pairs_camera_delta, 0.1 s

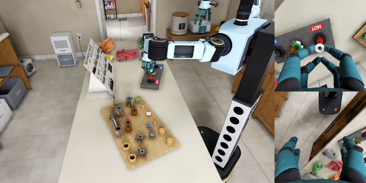R 466 -506 1295, 4 80 60, -70 45 -55, 112, tips 19 -66 131, 19 66 131, -19 66 131, -19 -66 131. L 76 -150 1256, 4 79 61, -51 54 -67, 19, tips 19 16 131, 19 -19 131, -19 -4 131, -19 8 131. Base. Camera 767, -4 -80 -61

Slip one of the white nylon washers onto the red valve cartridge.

L: position x=+0 y=+6 z=+4 grip=-15 thumb thumb_x=+0 thumb_y=-5 thumb_z=-2 index index_x=+0 index_y=+9 index_z=-3 middle middle_x=+0 middle_y=+8 middle_z=-4 ring ring_x=+0 ring_y=-7 ring_z=-3 | base forward=+0 left=+0 turn_left=+0.0
